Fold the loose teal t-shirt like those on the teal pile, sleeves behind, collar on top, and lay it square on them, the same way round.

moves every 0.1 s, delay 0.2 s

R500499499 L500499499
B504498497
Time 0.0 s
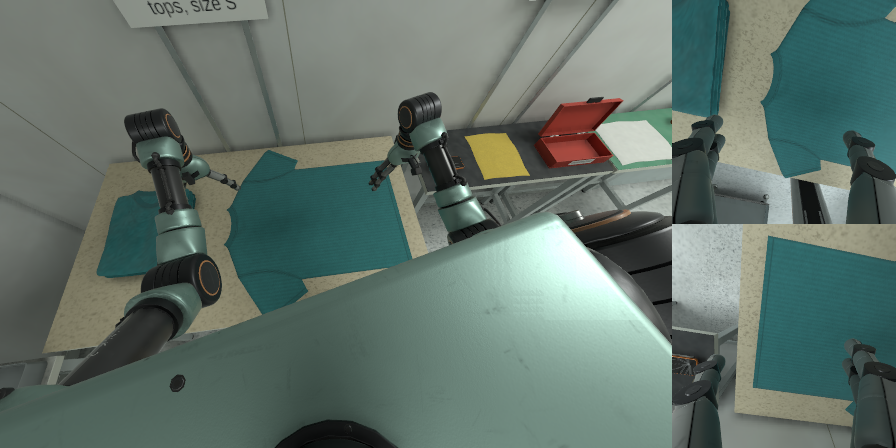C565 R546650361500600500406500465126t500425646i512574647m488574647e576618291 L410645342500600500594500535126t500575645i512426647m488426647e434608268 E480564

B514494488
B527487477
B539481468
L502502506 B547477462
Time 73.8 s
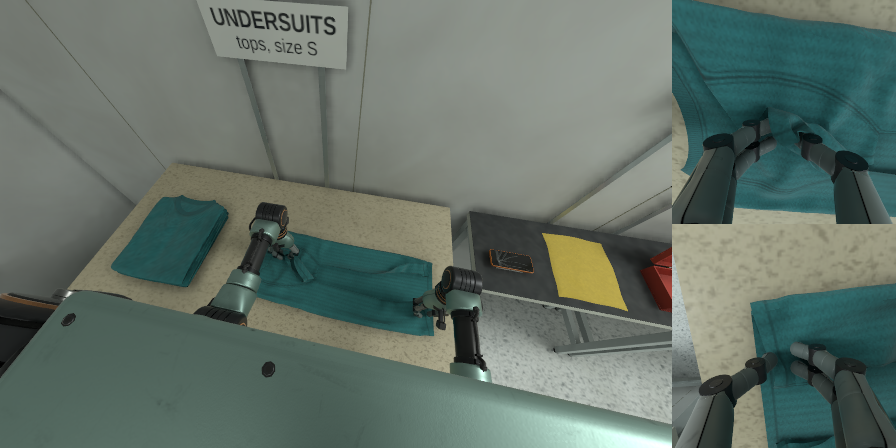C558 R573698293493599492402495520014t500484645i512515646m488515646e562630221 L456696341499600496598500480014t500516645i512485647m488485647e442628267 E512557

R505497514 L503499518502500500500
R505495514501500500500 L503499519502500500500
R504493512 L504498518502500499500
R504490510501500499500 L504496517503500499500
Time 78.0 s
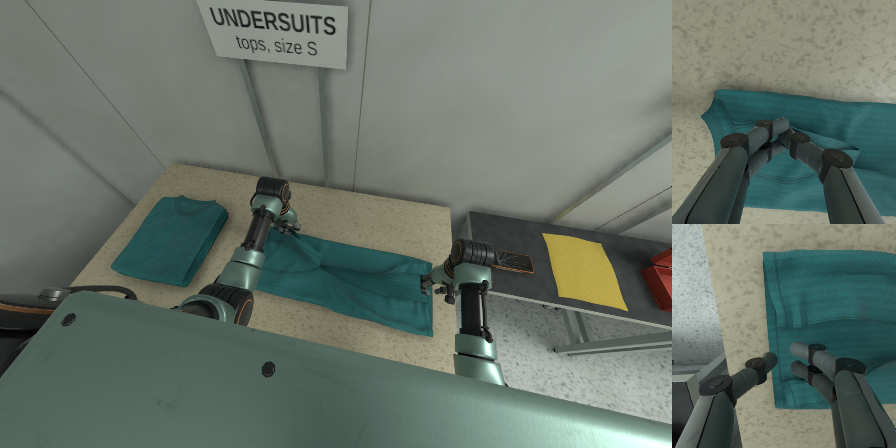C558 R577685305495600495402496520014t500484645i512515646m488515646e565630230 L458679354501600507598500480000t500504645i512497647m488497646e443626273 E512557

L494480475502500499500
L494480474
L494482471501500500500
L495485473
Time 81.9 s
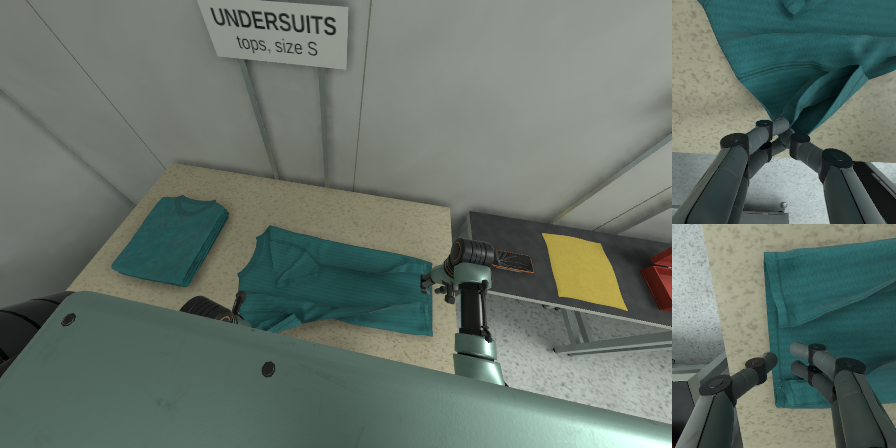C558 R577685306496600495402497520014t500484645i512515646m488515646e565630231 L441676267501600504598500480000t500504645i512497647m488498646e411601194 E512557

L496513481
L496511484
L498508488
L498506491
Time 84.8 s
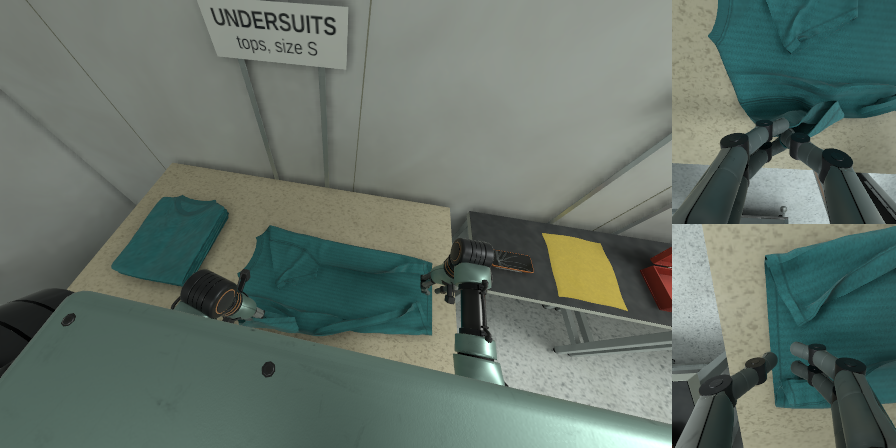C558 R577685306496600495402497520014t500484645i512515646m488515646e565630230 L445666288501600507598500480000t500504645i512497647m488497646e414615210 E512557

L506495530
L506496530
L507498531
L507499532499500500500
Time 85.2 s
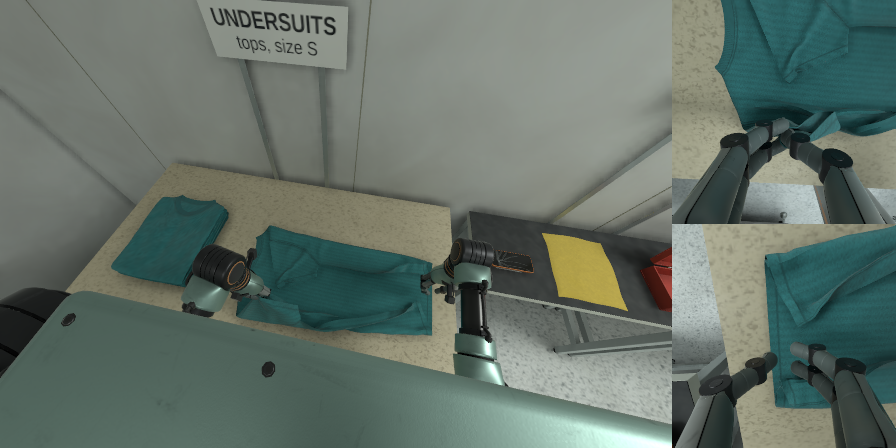C558 R577685306496600495402497520014t500484645i512515646m488515646e565630230 L448664302501600508598501481000t500504645i512497647m488497646e420623222 E512557

L507501532498500500500
L506503531498500500500
L506505531498500500500
L506506530498500501500
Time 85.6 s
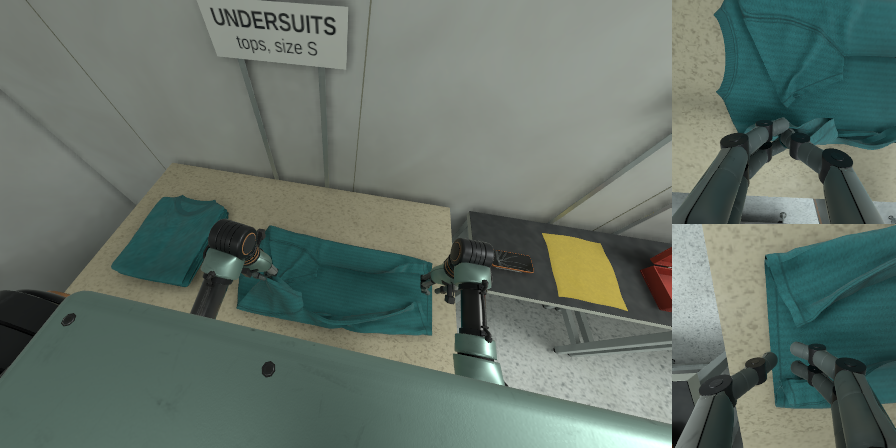C558 R577685306496600495402497520014t500484645i512515646m488515646e565630230 L450665314501600505598500481000t500504645i512497647m488498646e428628237 E512557

L506508529498500501500
L506510528
L506513528499500500500
L506515526498500500500
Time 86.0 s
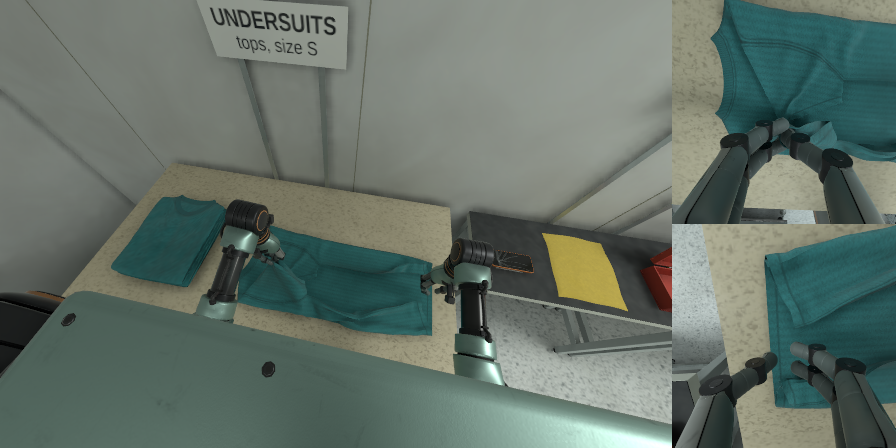C558 R577685305496600495402497520014t500484645i512515646m488515646e564630230 L453669326500600502598500481000t500504645i512497647m488498646e434630250 E512557

L505516525497500501500
L504517524496500501500
L505519523496500501500
L505521521496500501500
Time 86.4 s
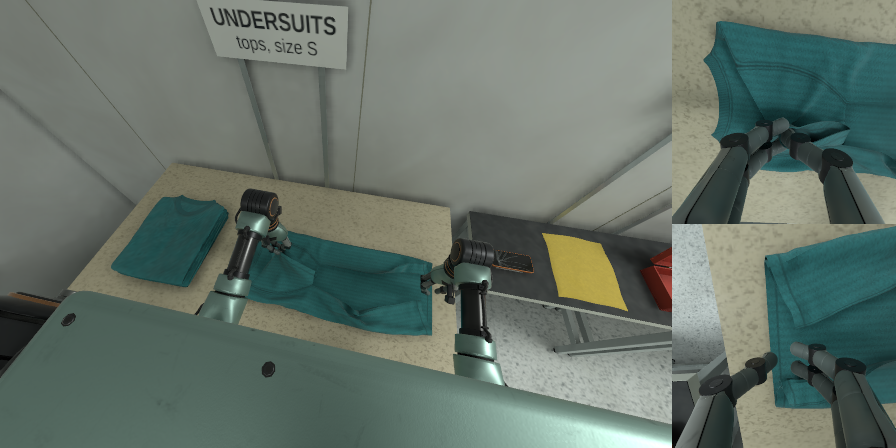C558 R577685305496600495402497520014t500484645i512515646m488515646e564630230 L455676338499600497598500481000t500503645i512497647m488498646e439629262 E512557

L504521520497500501500
L503521519497500501500
L503519515497500501500m500522487
L503516513497500500500
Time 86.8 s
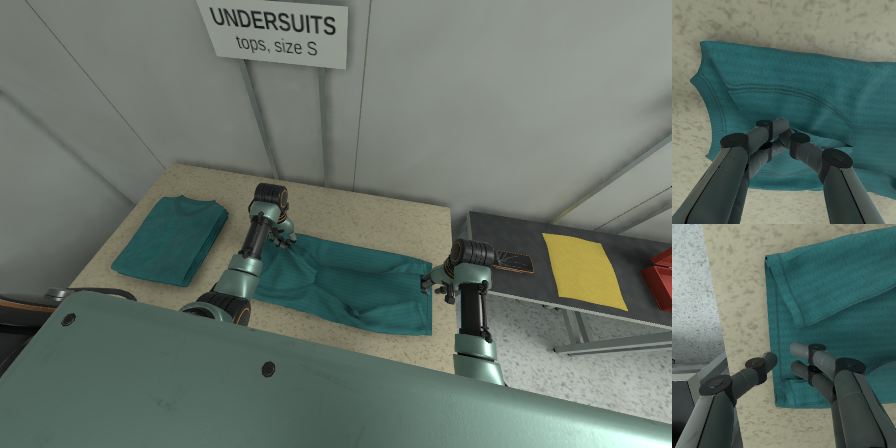C558 R577685305496600495402497520014t500484645i512515646m488515646e564630230 L457686347498600491598500481000t500503645i512497647m488498646e444626273 E512557

L503513511498500500500
L502510508499500500500
L501507505
L500504503500500501500
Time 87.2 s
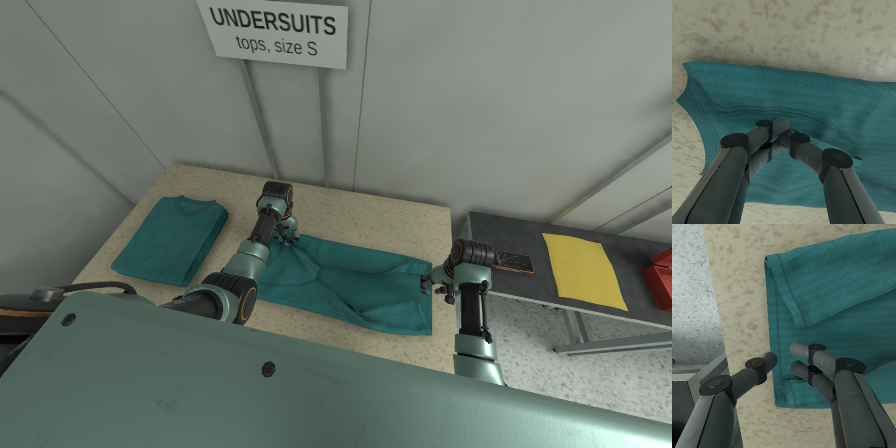C558 R577685305496600495402497520014t500484645i512515646m488515646e564630230 L458692351498599487598500481000t500503645i512497647m488498646e446622281 E512557

L500502501
L500500500500500500500
hold
hold
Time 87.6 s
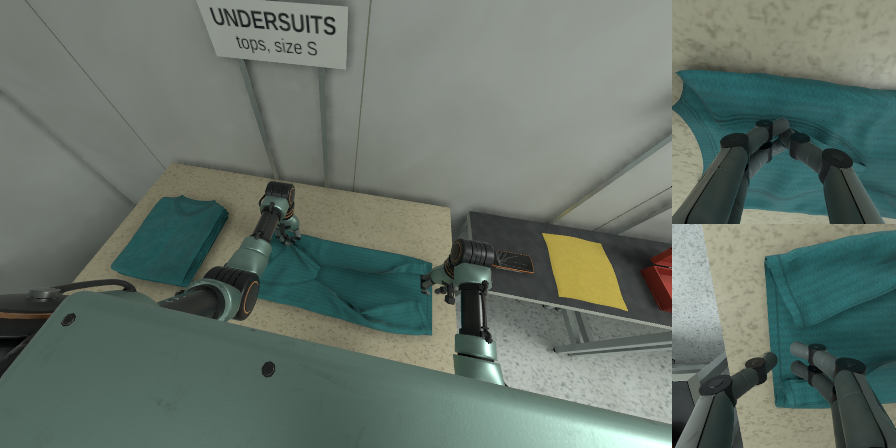C558 R577685305496600495402497520014t500484645i512515646m488515646e564630230 L458694353497599487598500481000t500503645i512497647m488498646e447622283 E512557

hold
hold
hold
L499499498
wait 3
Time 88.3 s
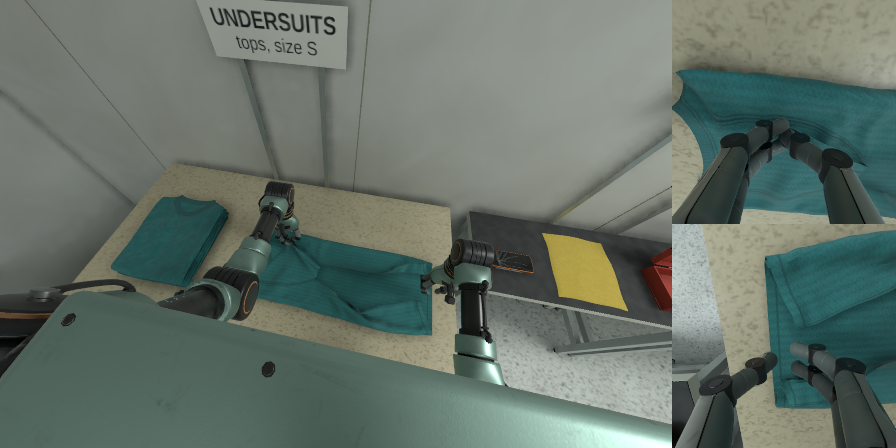C558 R577685305496600495402497520014t500484645i512515646m488515646e564630230 L458694352497599487598500481000t500503645i512497647m488498646e446622283 E512557

L501498500t500473482i500524486m500521488
L502498501t500483489i500515491m500513493
L502499502t500504498i500496498m500495499
Lt500504500i500496499m500495500
L501499501t500514501i500486500m500485501
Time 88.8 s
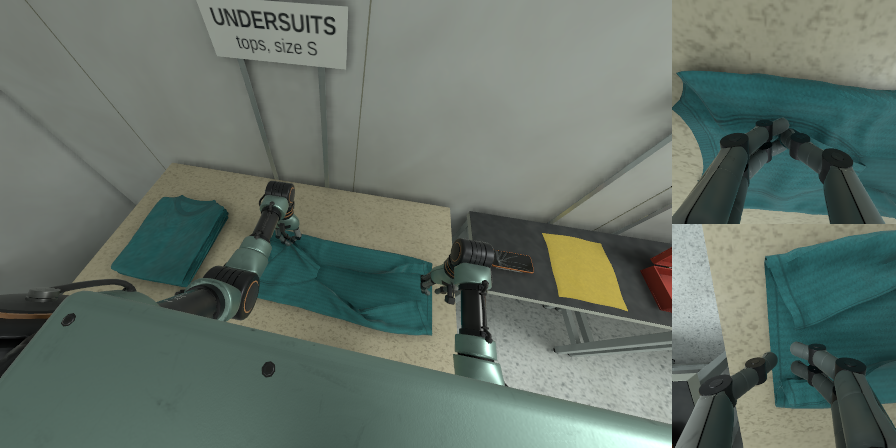C558 R577685305496600495402497520014t500484645i512515646m488515646e564630230 L458694353497599487598500481000t500505644i512496646m488497645e447621283 E512557

L502499501t500509502i500491501m500490502
L502499501t500514501i500486500m500485501
L502499501t500504500i500496500m500496500
L501499501t500510500i500490500m500490500
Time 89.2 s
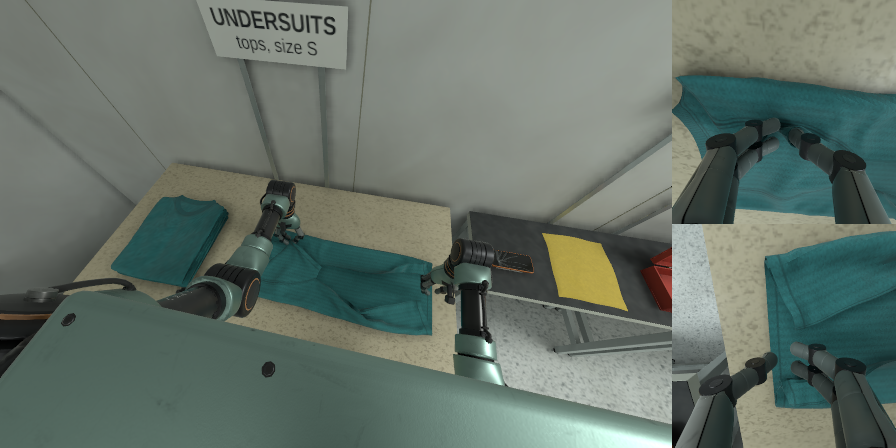C558 R577685305496600495402497520014t500484645i512515646m488515646e564630230 L459694354497599487598500481013t500516646i512485647m488485647e447621284 E512557

L501498501t500503500i500497500m500497500
L502498502t500511500i500489500m500489500
L504498503t500509500i500490500m500491500
L506498504502500500500
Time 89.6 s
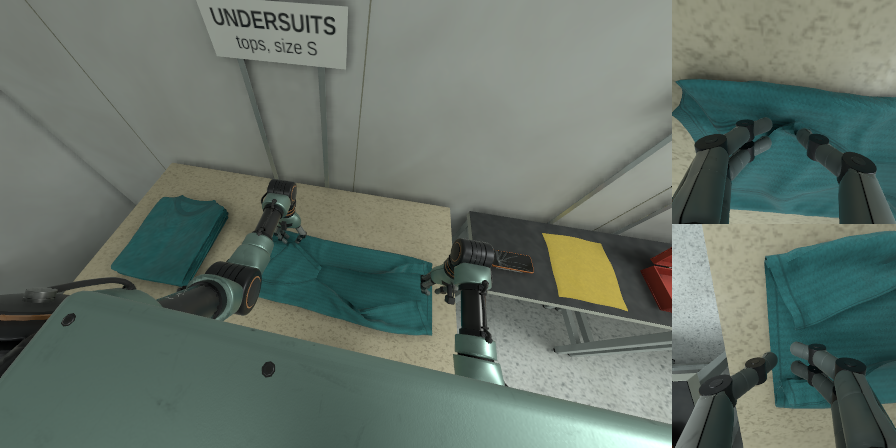C558 R577685305496600495402497520014t500484645i512515646m488515646e564630230 L460693355497599487598500481029t500524646i512478647m488478647e448620285 E512557

L508497507503500499500
L510496509503500499500
L511494509503500499500
L510491506503500500500
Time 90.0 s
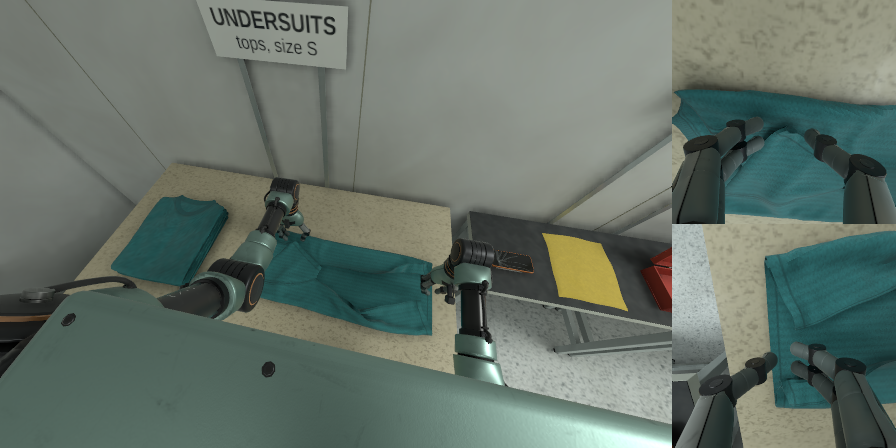C558 R577685305496600495402497520014t500484645i512515646m488515646e564630230 L464692359498599490598500481045t500531646i512469647m488470647e450619287 E512557

L508486503503500500500
L507484500503500499500
L507485499503500499500
L507485498503500499500
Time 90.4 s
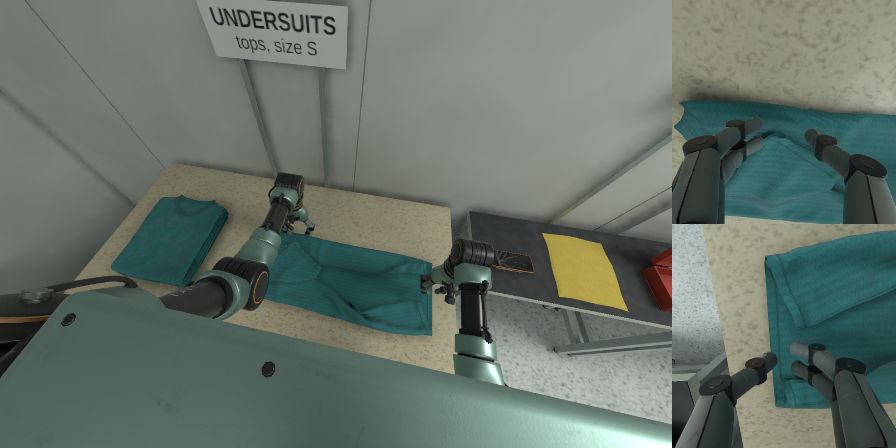C558 R577685305496600495402497520014t500484645i512515646m488515646e564630229 L467688360499600494598500481045t500531646i512469647m488470647e452619286 E512557

L506484497503500499500
L505485496503500500500
L505487496502500500500
L504490497
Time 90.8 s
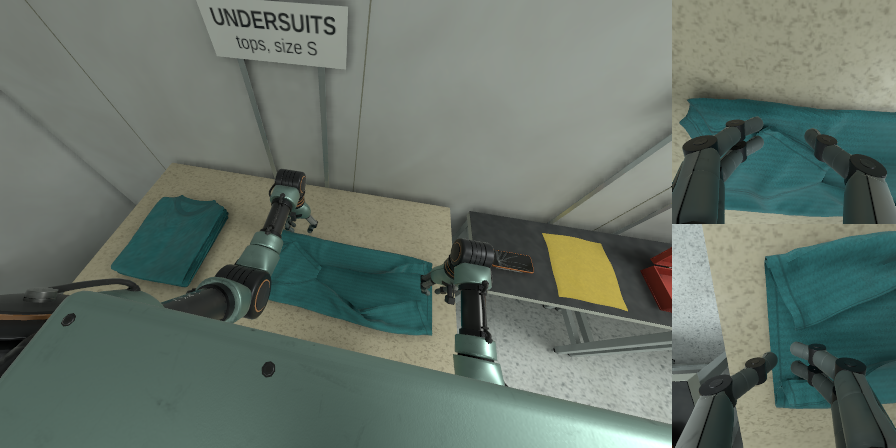C558 R577685305496600495402497520014t500484645i512515646m488515646e564630230 L469682360499600498598500481045t500531646i512469647m488470647e453621283 E512557

L503494498501500500500
hold
hold
L499499499
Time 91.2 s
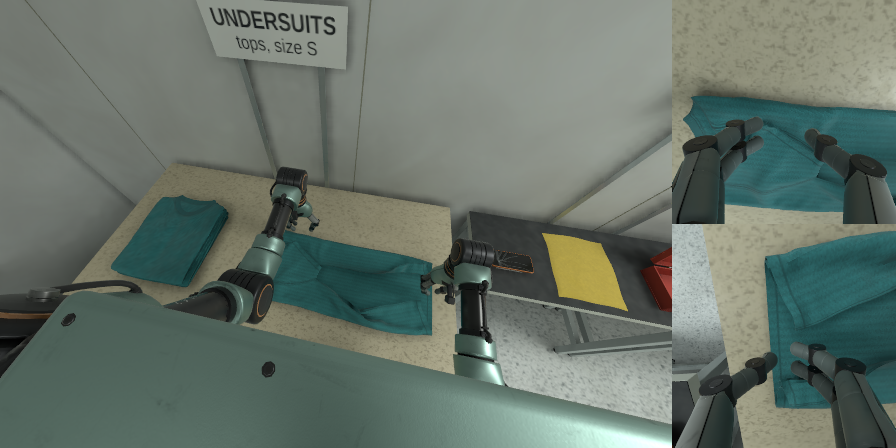C558 R577685305496600495402497520014t500484645i512515646m488515646e564630230 L471679359500600500598500481045t500531646i512469647m488470647e454622281 E512557

hold
E501500
E515497
E541493
E574488
E607483
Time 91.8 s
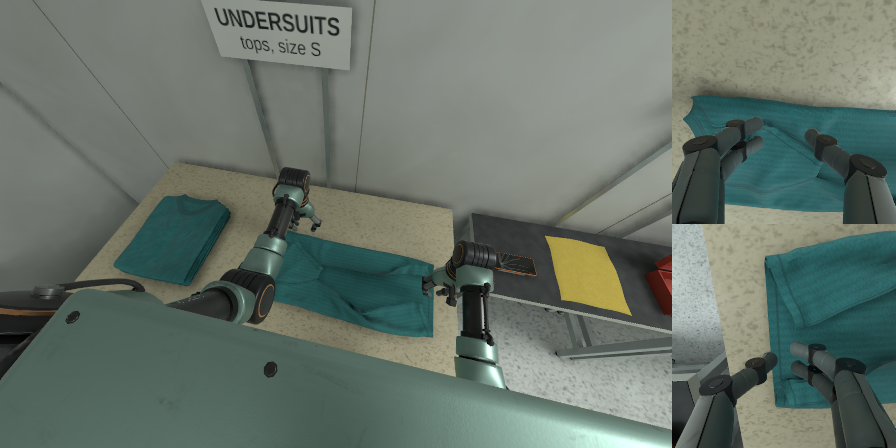C557 R581685301495600496403497525014t500484645i512515646m488515646e564630226 L478679361499600500597500475045t500531646i512469647m488470647e457622283 E515557

E633479
E648476
E653475
E646476
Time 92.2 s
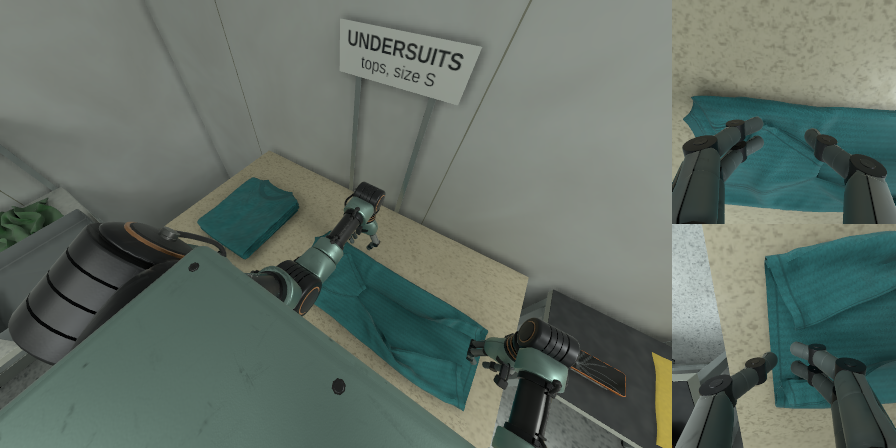C552 R607687244494600499433497574014t500484645i512515646m488515646e551632191 L554681351500600500567501426045t500531646i512469647m488470647e494624298 E548551

E628480
E600484
E564490
hold
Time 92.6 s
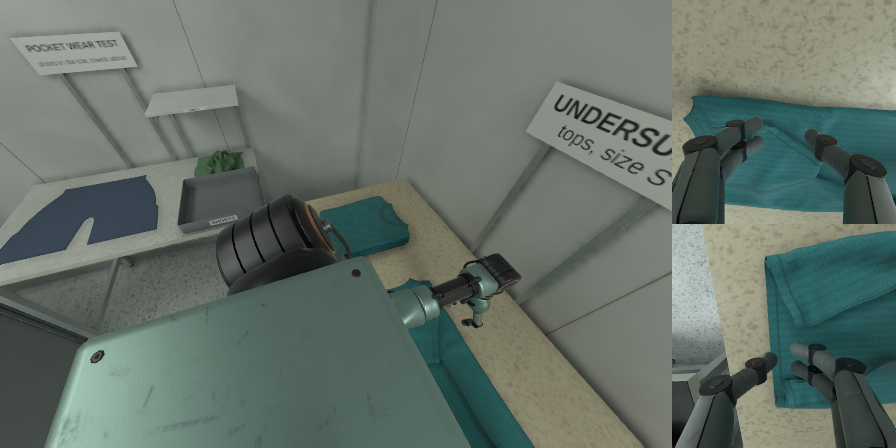C547 R601689191494600502476497597014t500484645i512515646m488515646e527634171 L605683311500600500524501403045t500531646i512469647m488470647e527626292 E576547

hold
hold
hold
hold
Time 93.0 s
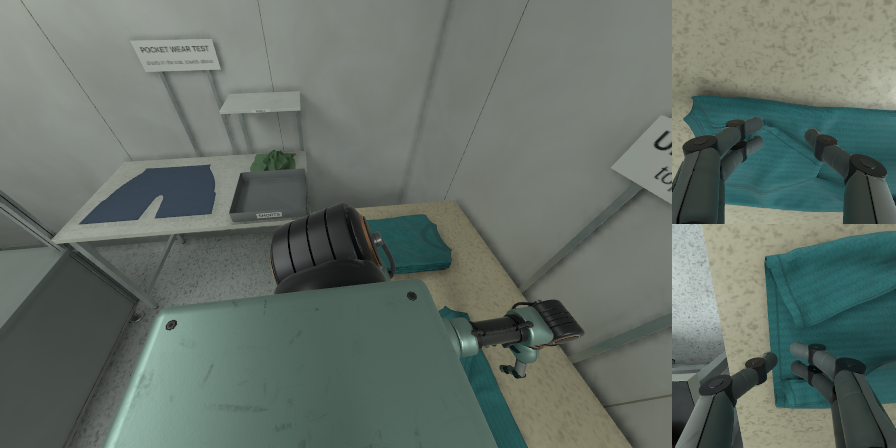C546 R596689180494600503487497599014t500484645i512515646m488515646e521634168 L614683298500600500513501401045t500531646i512469647m488470647e534626289 E583546

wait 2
E491501
E469505
E437510
E405515
E376519
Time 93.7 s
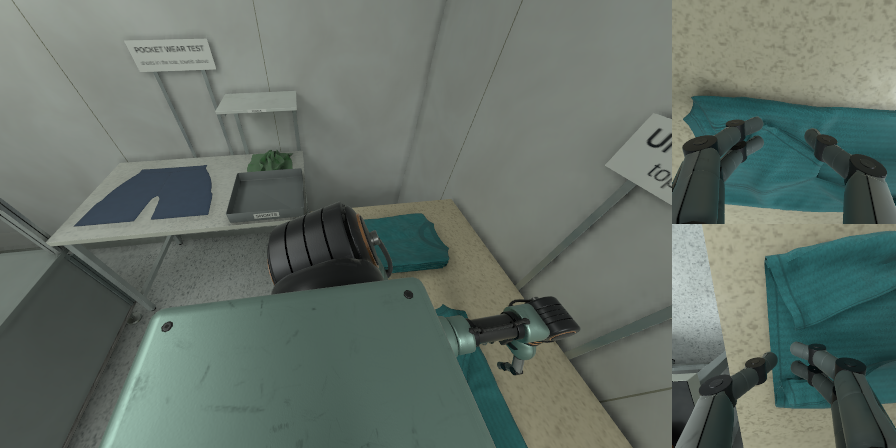C547 R601689190494600502477497597014t500484645i512515646m488515646e527634171 L606683310500600500523501403045t500531646i512469647m488470647e528626292 E577547

E357522
E347523
E347523
E360522
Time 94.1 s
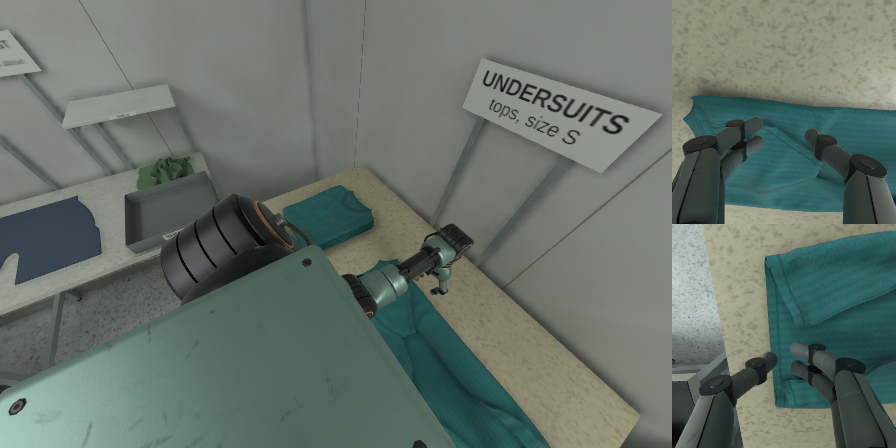C552 R606687250494600499429497570014t500484645i512515646m488515646e554632194 L546681354500600500571501430045t500531646i512469647m488470647e490624297 E545552

E383518
E414514
E447508
hold
